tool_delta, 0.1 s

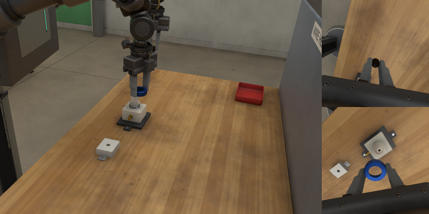R -43 438 936, 0 100 0, 61 0 79, 48. L -7 380 1222, 0 100 0, 100 0 -10, 17. Base. Camera 575, 3 47 88, 100 -6 0

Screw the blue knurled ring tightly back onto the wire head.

R531517501500500490490 L500500500500500500494 B500500500
